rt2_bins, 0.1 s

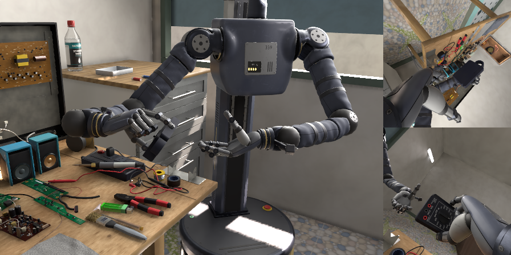R 465 -415 872, 32 74 -58, 30 50 81, 49, tips 16 7 125, 16 98 123, 6 45 63, -10 43 56, -22 42 51. L 409 -251 867, -12 -80 59, 2 60 80, 96, tips 15 10 124, 21 -103 125, 4 -104 125, -13 -104 122, -27 -99 105. Camera 1251 -515 1170, -92 22 -32, 22 98 2

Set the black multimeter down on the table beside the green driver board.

0 126 121 125 127 127 107 163 128 128 128 128 128 128 128 128 128 128 128 128 128 128 128 126 138 132 128 128 128 0 128 128 128 128 128 128 128 128 128 128 128 128 128 128 128
